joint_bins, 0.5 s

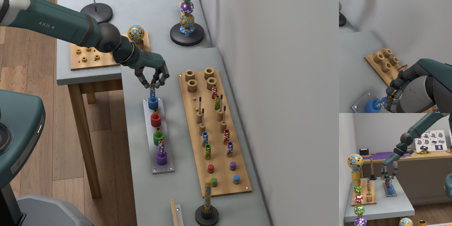R joints -33 2 124 17 0, 449 270 96, 0 0 -100, 84 55 0, 10, tips 14 34 124, 24 57 125, 5 61 125. Torso joints 491. Base. Camera 835 -831 1210, -20 65 -73, 96 27 -2

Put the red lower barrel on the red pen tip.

128 125 122 137 128 55 129 124 129 128 134 128 129 130 128 128 128 128 128
